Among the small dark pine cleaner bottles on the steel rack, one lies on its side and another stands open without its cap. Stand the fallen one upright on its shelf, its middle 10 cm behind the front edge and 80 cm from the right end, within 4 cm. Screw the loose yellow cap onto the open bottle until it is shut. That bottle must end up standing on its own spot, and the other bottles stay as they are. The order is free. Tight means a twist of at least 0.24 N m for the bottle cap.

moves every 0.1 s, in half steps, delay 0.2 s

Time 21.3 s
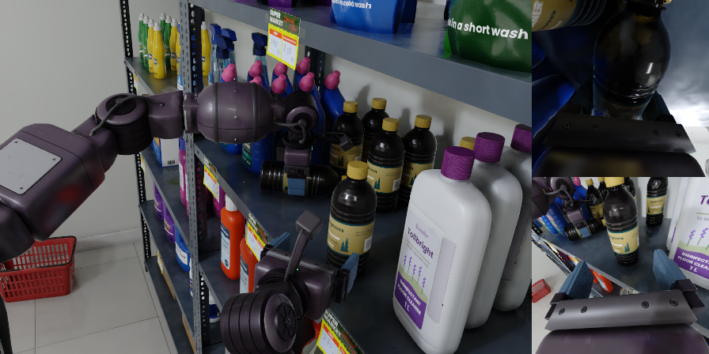C526 R525601395547508588588500453094e512665302 L522619494505597522486522404067e434579470

L498468485508490482500
L500466481511486475500
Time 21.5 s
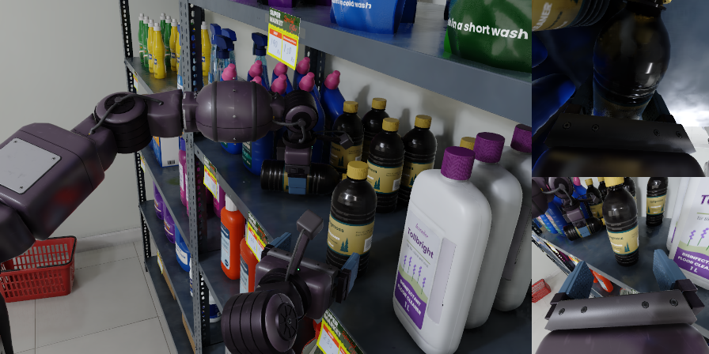C526 R525601395547508588588500453094e512665302 L522617494507597523489524404067e434578470

L499468479511484472500e463472508
L498470480513482471500
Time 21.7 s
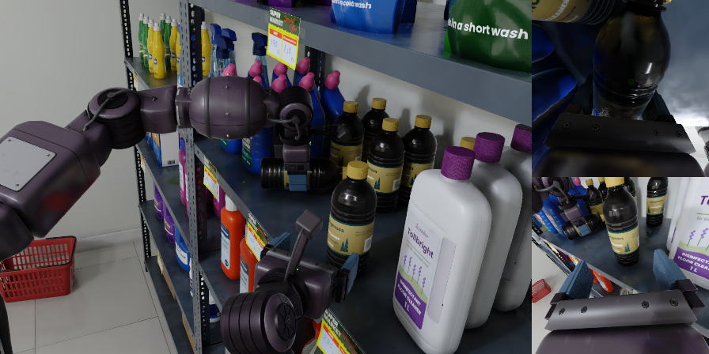C526 R525601395547508588588500453094e512665302 L522615493512596526493527404067e431576471

L498472480513482471500
L497476483513482471500
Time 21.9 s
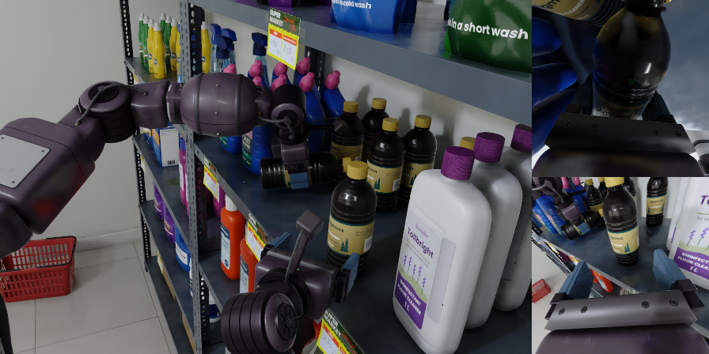C526 R525601395547508588588500453094e512665302 L522611490522592533504533406067e427573472

L498478485513484471500
L499478487513484471500
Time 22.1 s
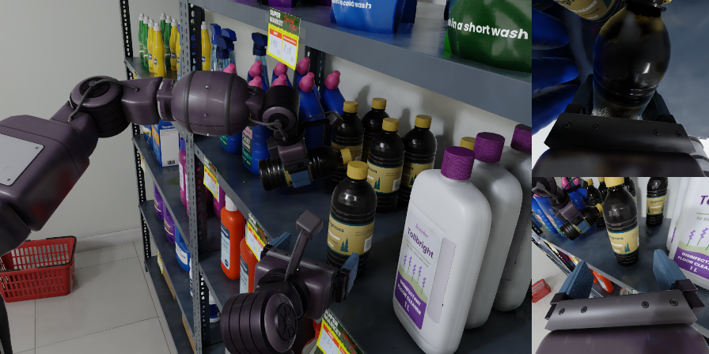C526 R525601395547508588588500453094e512665302 L522609488529587539515536408067e423571473

L497478488514482473500
L494482490514482473500
